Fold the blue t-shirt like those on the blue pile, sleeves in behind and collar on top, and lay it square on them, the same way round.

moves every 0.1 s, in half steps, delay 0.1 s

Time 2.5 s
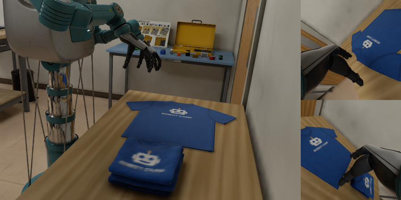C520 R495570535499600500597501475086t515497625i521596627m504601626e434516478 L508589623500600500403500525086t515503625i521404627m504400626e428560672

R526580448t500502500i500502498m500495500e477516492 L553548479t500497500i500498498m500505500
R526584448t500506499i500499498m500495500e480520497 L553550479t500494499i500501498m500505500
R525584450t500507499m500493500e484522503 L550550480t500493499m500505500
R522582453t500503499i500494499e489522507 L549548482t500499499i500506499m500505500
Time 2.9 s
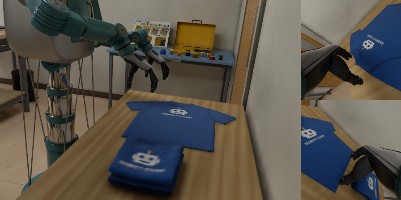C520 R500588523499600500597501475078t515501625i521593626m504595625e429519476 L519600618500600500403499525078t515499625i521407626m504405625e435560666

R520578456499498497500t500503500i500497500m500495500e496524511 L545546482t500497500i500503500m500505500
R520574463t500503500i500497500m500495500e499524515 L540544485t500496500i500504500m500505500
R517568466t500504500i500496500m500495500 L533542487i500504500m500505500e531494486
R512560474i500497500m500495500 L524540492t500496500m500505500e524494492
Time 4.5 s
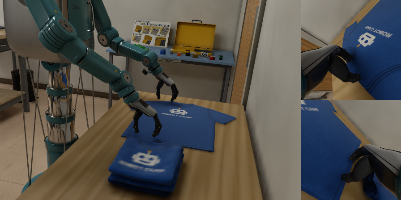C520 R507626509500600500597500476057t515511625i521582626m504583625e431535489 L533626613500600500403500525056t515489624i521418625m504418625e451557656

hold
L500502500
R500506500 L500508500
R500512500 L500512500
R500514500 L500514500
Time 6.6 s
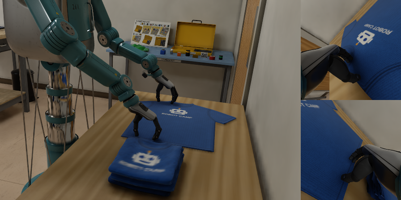C520 R507630509500600500597500476057t515511624i521583625m504583625e431537492 L533630613501600500403501524057t515489625i521417626m504418625e451557655

Li500499500
Lt500499500
Ri500500501 Li500499499
Rt500502501i500497501m500498501 Li500501499m500501500
R500506500t500507500i500495500m500498500 Lt500497500i500502500
Rt501514499i500492499m500496499 Lt501488498i500508499m500505499
R498508499t501518498i500489499m500494499 Lt501478497i500513499m500508499
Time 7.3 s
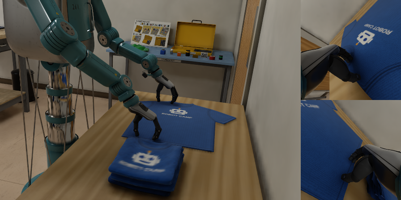C520 R507630509501600500597499476052t515513624i521580625m504581625e431537492 L533630613501600500403501524055t515488625i521418625m504418625e451557654

Rt501517498i500489499m500493499 Lt502472494i499518497m500511498
Rt500510499 Li499515498m500510499
Rt500503500i500496500m500496500 Lt500492499i500509499m500508500
Rt500498501m500497501 L498506499t499502502i500503501
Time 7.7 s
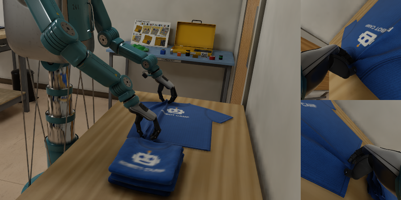C520 R507631509501600500597499476027t516530622i521570624m504574624e431537492 L533630613500600500403500524014t517462620i520435623m504430623e451557654

Rt500497501 Lt499507503i501500501m500503501
Rt499496501 Lm500502501
Rm500499500 L497508501m500502501
Rt499495501i500502500m500500501 Lt499506501i500496501m500499501
Rt500492502i500505501m500503501 Lt499511502i500491501m500493501
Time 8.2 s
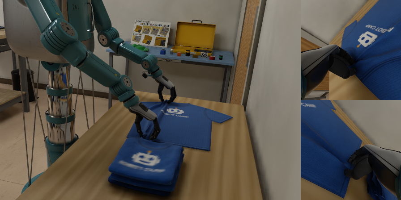C520 R507630509501600500597499476027t516528623i521569625m504572625e431537492 L534630613501600500403501524016t516467622i521437624m504434624e451557654

Rt500490502i500506501m500504501 Lt499515502i500487502m500489501
Rt500490501i500506501m500505500 Lt500514501i500488501m500489501
Rt500490500i500505500 Lt500513501i500490501m500491501
Rt500491500i500504500m500503500 L499508504t500510501i500492501m500494501
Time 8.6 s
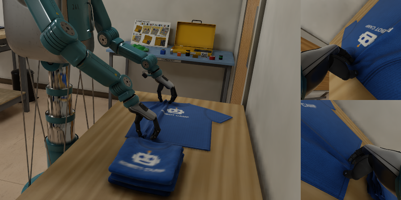C520 R507630510501600500597499476036t515523624i521574626m504575625e431537492 L533630613501600500403501524035t515477624i521428625m504426625e451557654

Rt500492501 Lt500508501m500495501
Rt500498501i500499500m500499501 Lt500501500i500499500m500500501
Rt500505500i500497500m500499500 L497508501t501492499i500504499m500501500
Rt501514498i500491499m500496499 Lt501483497i500509498m500505499
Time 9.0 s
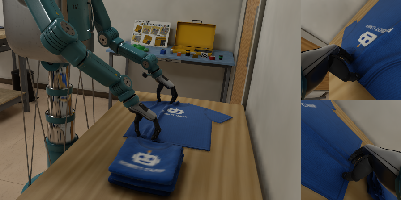C520 R507630510501600500597499476045t515517624i521577625m504577625e431537492 L533630613501600500403501524048t515485625i521422626m504422625e451557654

R497506497t501522496i500487498m500494499 Lt502474495i500515497m500508498
R499506497t502523494i500486497m500493498 L499506502t502470491i500519496m500510498
Rt501517496i500489498m500493499 Lt502478493m500509499
R498504499t500505499i500495499 L499504502t500491498i500508499
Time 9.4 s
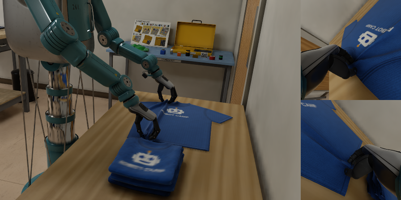C520 R507631509500600500597500476018t516535621i521565624m504571624e431537492 L533630613500600500403500524014t517462620i521436623m504430623e451557654

R498504499t499496502i500500501m500498501 L497506501t499503503i500502501m500502501
R498506499t499494503 Lt499506503i500500501
Rt499493502i500502501 Lt499506503m500501501
Rt499495502m500500501 Lt499506503i500499501
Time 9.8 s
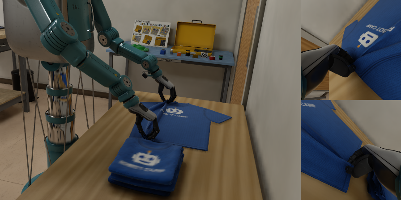C520 R507631509501600500597499476011t516538621i521562624m504566624e431537492 L533630613501600500403501524006t516458620i521440624m504434624e451557654

R498508499 L497508501t499505502i500498501m500500501
Rt500496501i500503501m500500501 Lt500504501
Rt500494501i500504501m500501501 Lt500505501i500496501m500498501
R498506499t500491502i500506501m500503501 Lt500509501i500493501m500497501
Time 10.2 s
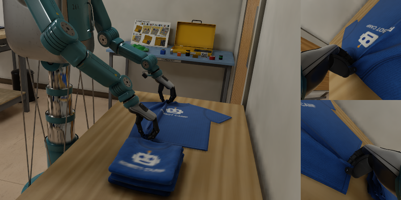C520 R507631509501600500597499476014t516535622i521562624m504566624e431537492 L533630613501600500403501524012t515464623i521439624m504435624e451557654

Rt499489502i500507501m500505501 Lt500511501i500491501m500495501
Rt499490502i500507501 Lt500511501i500491501m500495501
Rt499490501i500506501m500504501 Lt500509501i500491501m500495501
Rt500491501m500503501 L499508502t500507501m500495502
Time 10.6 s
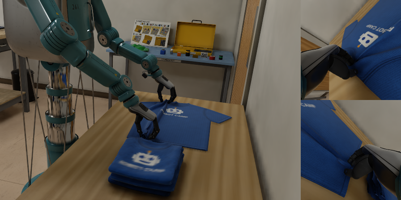C520 R507630509501600500597499476024t515529623i521568625m504569625e431537492 L533630613501600500403501524025t515473624i521434624m504432624e451557654

Rt500491501m500503501 Lt500506501i500494502
R499506497t500497501i500500501m500500501 L499506502t500501500i500498501m500500501
Rt501503500i500498500m500499500 Lt500495499i500501500
Rt501513498i500493499m500496499 Lt501485497i500507498m500503499
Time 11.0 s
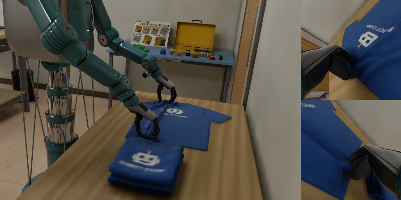C520 R507630509501600500597499476032t515523624i521571625m504570625e431537492 L533630613501600500403501524034t515478624i521429625m504430625e451557654

Rt502522495i500487497m500493498 Lt502478495i500511497m500506498
R498506499t502524493i500485496m500492498 Lt502476493i500514496m500507498
Rt502519493i500487496m500492498 Lt502477491i499515495m500508497
R498504499t500507498i500494499 L498506499t501488495i500509498m500506499
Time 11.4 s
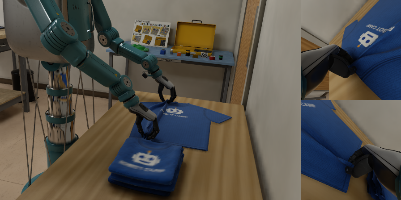C520 R507631509500600500597499476006t517541620i521560623m504564623e431537492 L533630613500600500403500524007t517459620i521439623m504435623e451557654

Rt500501501i500497500m500499501 Lt500495499i500506499m500503500
R500506500t499498501i500499500 Lt500500501i500503500m500501501
Rt499497501 Lt500502501i500501500m500501501
Rt499496502i500501501m500500501 L497508501t499503502i500500501
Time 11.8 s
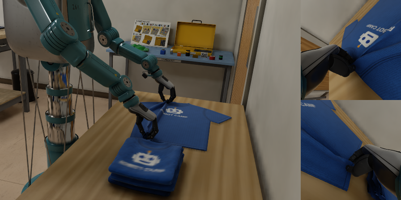C520 R507631509501600500597499476003t516542621i521559624m504560623e431537492 L533630613501600500403501524003t516457620i521440623m504438623e451557654

Rt499495502i500502501m500501501 Lt499505502i500499501m500500501
L497508501i500498501
Rt500495501i500503501m500502501 Lt499505501m500499501
R498506499t499492502i500504501m500503501 Lt499507501i500496501m500498501
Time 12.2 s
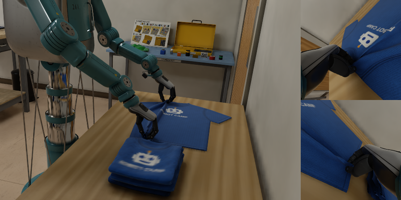C520 R507631509501600500597499476005t516539622i521559624m504560624e431537492 L534630613501600500403501524007t516462623i521440624m504439624e451557654

Rt499491502i500505501m500504501 Lt500508502m500497502
Rt499493502i500503501m500502501 Lt500505502i500498502m500499502
Rt500494502i500502502 Lt500499500i500498501m500499501
Rt500496501i500503501m500502501 L497508501t501493498i500502500m500501500
R498506499t500502500i500499500m500500501 Lt501490497i500503499m500502499
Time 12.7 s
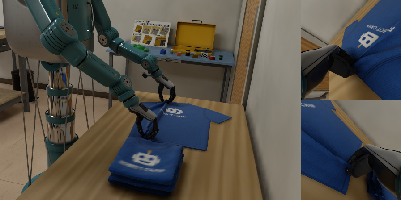C520 R507630509501600500597499476012t515534623i521561625m504562624e431537492 L534630613501600500403501524013t515467624i521440625m504439625e451557654

Rt501508498i500497498m500498499 Lt501491498i500504499
Rt502514496i500492498m500495499 L497506501t501487496i500507498m500504499
Rt502520492i499488495m500493497 Lt502482493i500511496m500506498
Rt503526487i499483493m500491496 L497508501t503476488i499516493m500508497
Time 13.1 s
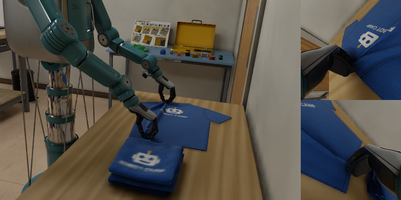C520 R507631509501600500597499476004t516540622i521559624m504560624e431537492 L534630613501600500403501524003t516459622i521442624m504440624e451557654

Rt504527486i499481492m500491496 Lt503474486i499518492m500509496
Rt504528485i500481491 Lt503472484i499520491m501510496
R499506497t504529484i499480491m501491496 Lt504472484
Rm501490496 Lt504472485m501510496
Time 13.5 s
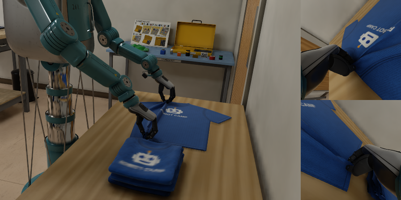C520 R507631509501600500597499476000t516543621i526556623m504558623e431537492 L533630613501600500403501524000t516457622i521442624m504442624e451557654

Ri492485493m501489496 Li498521491m500511496
Rt505528485 Lt503470483i498522490m500511495
R500506500 L497506501m500512495
Rt506528484i494483492m500488495 Lt503469483
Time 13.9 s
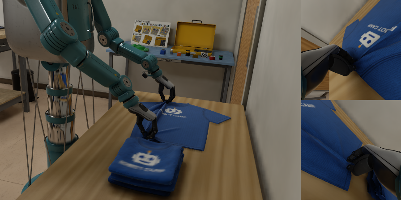C520 R507631509501600500597499476000t514545621i525554623m504558624e431537492 L533630613501600500403501524000t517457622i521442624m504442624e451557654

L499508502i499523489
Ri495481491
R499506497
Rt508529484i498480490
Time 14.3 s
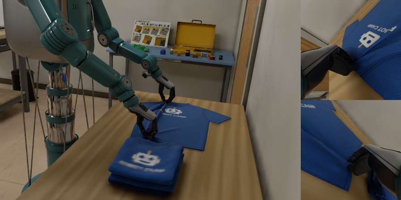C520 R507631510501600500597499476000t512545621i523555624m502558624e431537492 L533630613501600500403501524000t517457622i522442624m504443624e451557654

R499506497m502487495 Lt503468482
hold
hold
Ri499479490 Lm501512494
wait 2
Ri498479489m503486494
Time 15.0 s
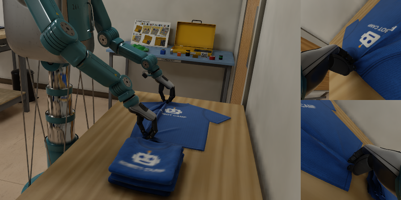C520 R507630510501600500597499476000t512545622i521554624m502558624e431537492 L533630613501600500403501524000t517457622i523443624m504443624e451557654

R499506497t508530482 L497506501
R499502497 L497504501
R498498499501500503500 L499498502
R499490497 L499490502
R499480497 L500482500e503498516
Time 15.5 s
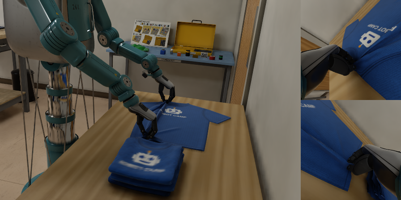C520 R507630509500600500597500476000t513545622i523554624m505558625e431537492 L533630613500600500403500524000t517457622i523442625m504443624e451557655

R501472498 L498476499
R501470498 L500472500502502501500
R501470498 L500470500
R499468497 L500468500
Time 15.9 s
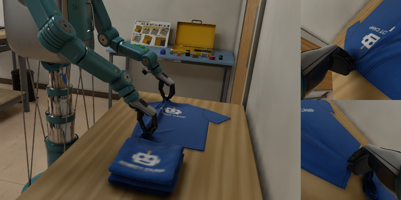C520 R507625509500600500597500476000t513545622i523554624m505558625e430534488 L533625613500600501403500525000t517457622i523442625m504443624e451557658

R498464499 L499464502498500499500
R498458499501500498500 L499460502499500497500
R497452501500500496500 L497454501500500496500
R498444499498500495500e491474473 L496446500498500495500
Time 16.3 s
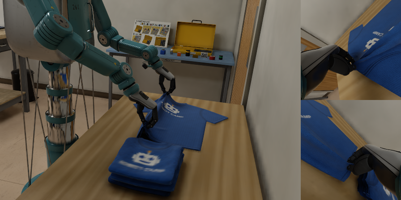C520 R507617509500600500597500476000t513545622i523554624m505558625e428531484 L533617613501600500403501525000t517457622i523442625m504443624e450557660

R497438501498500493500e489472472 L497438503498500493500
R496436500499500491500e485472471 L497434503499500491500
R496432500497500490500 L496430500497500490500
R494428500498500489500 L496428500498500489500
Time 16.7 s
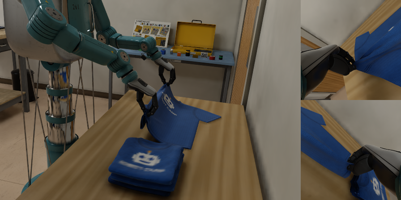C520 R506604509506600499597494476000t513545622i523554624m505558625e425525478 L532604613506600499403506525000t517457622i523442625m504443624e448557664

R495424502498500489500 L495426502498500489500
R495424502496500488500 L495424502496500488500
R493424502496500488500 L496424500497500486500
R494426500497500486500e484472479 L496426500499500487500
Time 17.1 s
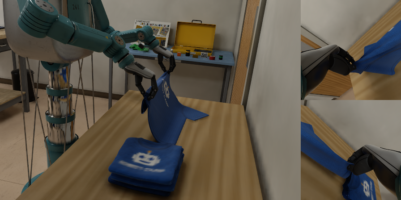C520 R505588509515599496596485476000t513545622i523554624m505558625e421520472 L531588614515599496404515525000t517457622i523442625m504443624e446557668

R494428500499500487500 L493426502498500489500
R495430502498500489500 L495428502496500488500
R495434502496500488500 L495434502496500488500
R495438502496500488500 L495438502498500489500
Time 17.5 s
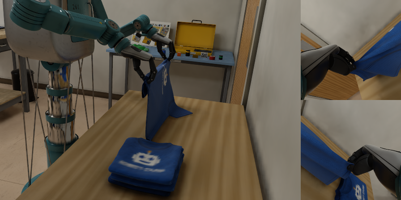C520 R504572509524597494594475476000t513545622i523554624m505558625e418515468 L530572614524597494406525524000t517457622i523442625m504443624e446557670

R493444502497500490500 L493444502498500489500
R494448500497500490500 L493448502498500489500
R493454502497500490500 L493452502497500490500
R493454502499500491500e493480491 L493454502499500491500
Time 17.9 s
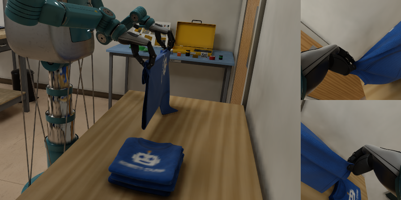C520 R503559510532594492591467477000t513545622i523554624m505558625e415512466 L529560614533594492409534524000t517457622i523442625m504443624e446556671

R491454501499500491500 L493456502499500491500
R490454503497500490500 L491454501497500490500
R490456503497500490500 L490454503497500490500e509496505
R489458502497500490500 L490458503497500490500e509496505
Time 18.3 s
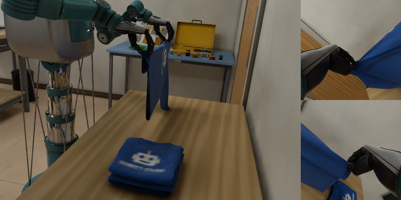C520 R502549510539592490589460477000t513545622i523554624m505558625e413508465 L528550614539592490411540523000t517457622i523442625m504443624e448556671

R490462503497498490500 L490462503497500490500e506496502
R491466501499500491500 L490466503498498493500e506498502
R491470501498500493500 L492470504498500493500e506498500
R493476502498500495500 L493476502500500494500e504498500
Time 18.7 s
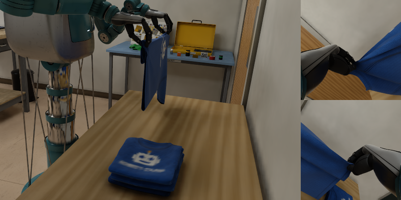C520 R500541511545589489586454478000t513545622i523554624m505558625e411506463 L526541615545589489414546522000t517457622i523442625m504443624e449555672

R496484500 L496484500500500496500
R497490501501500498500 L498490499
hold
hold
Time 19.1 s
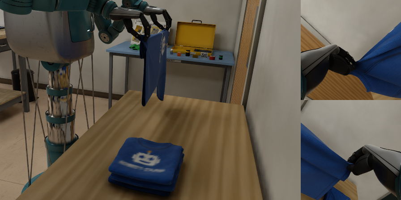C520 R499537511547587488584451478000t513545622i523554624m505558625e411505463 L525537615548587488416549522000t517457622i523442625m504443624e450555672

hold
hold
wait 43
R503502499 L502502501
R503506499 L502504501
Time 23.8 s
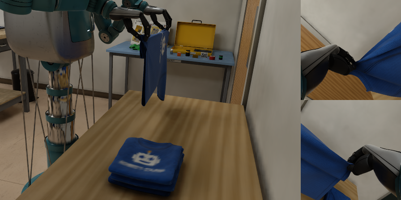C520 R499537511548587488584451478000t513545622i523554624m505558625e411505463 L525537615548587488416549522000t517457622i523442625m504443624e450555672

R504510500498500499500 L504510500
R507514498 L507514498
R511518500 L511516498498500499500
R513520499499498497500 L511518498
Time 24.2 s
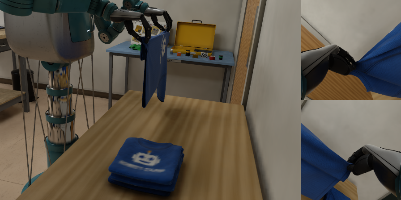C520 R500539511548587487584451479000t513545622i523554624m505558625e411506463 L526539615548587488416549522000t517457622i523442625m504443624e449555672

R513520499 L513520499
R513520499 L514520497
R517520495 L517520495
R519522494 L519520494
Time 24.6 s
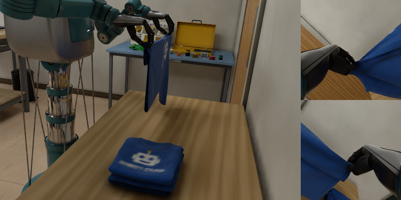C520 R503543510549586487584450480000t513545622i523554624m505558625e412508464 L529543614548587488416550521000t517457622i523442625m504443624e448556672

R523524496 L524522494
R528524493 L528524493
R533524493e518506509 L533526493
R535526492t507531482e520506510 L535526492
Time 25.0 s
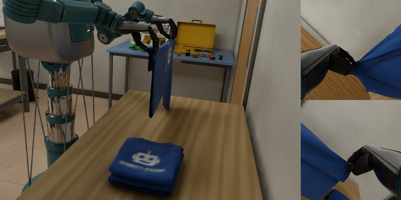C520 R508548509549586487584450479000t513545622i523554624m505558625e414511466 L534548613548587488416550521000t517457622i523442625m504443624e448556671

R536528490 L535528492
R538528490 L538528490
R538528490 L540528491
R538528489 L540530491
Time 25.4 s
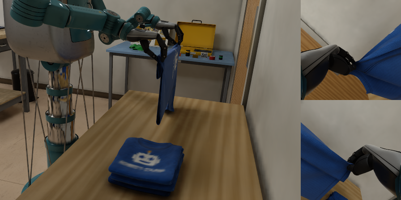C520 R516554507549587487584450479000t513545622i523554624m505558625e419513468 L542554611548587488416550521000t517457622i523442625m504443624e451555668

R538528490 L537530492
R538528490 L535528492
R535530492 L535528492
R533530493 L533530493
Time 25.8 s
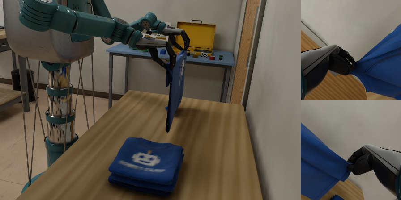C520 R524560505548587487584450479000t513545622i523554624m505558625e423516471 L550560609548587488416550521000t517457622i523442625m504443624e454555665

R533530493e522510517 L533532493
R533530491e523506517 L533532491
R533532491 L535532492
R533530491 L533530493
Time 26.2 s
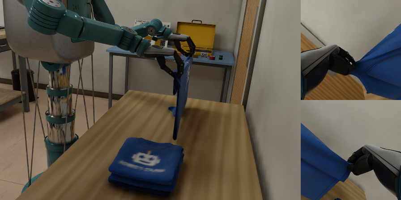C520 R531567503549587488584450479000t513545622i523554624m505558625e428519475 L557567607548587488416550521000t517457622i523442625m504443624e457554661

R531530492 L530530494
R528528493 L528530493
R528530493 L528530493
R528530493 L527528495
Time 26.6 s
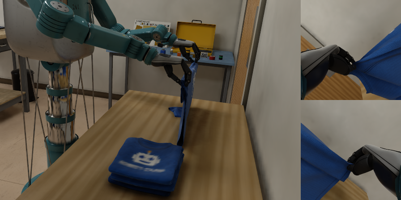C520 R538574501549586487584450480000t513545622i523554624m505558625e432522480 L564574605548587488416550521000t517457622i523442625m504443624e460552657

R526530493500500500500 L527528495500498500500
R526530493 L526530493
R526528493501500503500 L526530493
R525528495 L525530495501500503500
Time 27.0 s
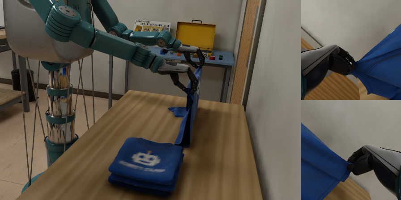C520 R544581500548587488584450479000t513545622i523554624m505558625e437525486 L570580604548587488416549521000t517457622i523442625m504443624e464550652

R525526495 L525526496
R523526496499500502500 L523526496501500503500
R519522494 L519522494
R515518495499500502500 L517518495499500502500
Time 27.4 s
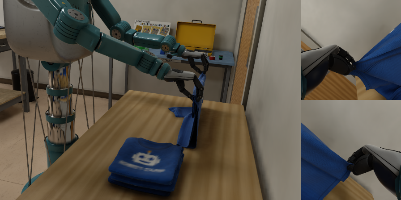C520 R550587499547588488585452479000t513545622i523554624m505558625e441527493 L575587603546588488415548521000t517457622i523442625m504443624e469547647

R510512497 L510512497
R507506498 L504508500
hold
R500502500 L502500501
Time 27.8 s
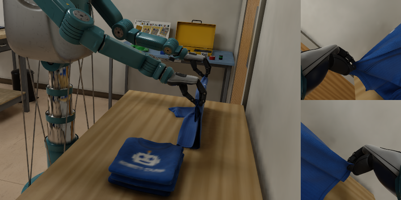C520 R552589498546588488586453479000t513545622i523554624m505558625e444528497 L578590602546588488414547521000t517457622i523442625m504443624e472544644

hold
R500500500
L500500500
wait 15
R500504500502500501500 L498504499
